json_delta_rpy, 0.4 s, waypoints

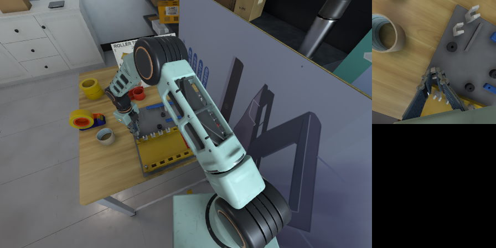R 474 378 43, 0 0 -100, 86 -51 0, 13. Camera -6 131 734, 59 -3 -80, -6 -100 0

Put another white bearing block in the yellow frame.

{"arm": {"position": {"x": 0.8, "y": -7.2, "z": 51.9}, "rotation": {"roll": 0.1, "pitch": -0.1, "yaw": 1.5}, "grip": 0.05}}
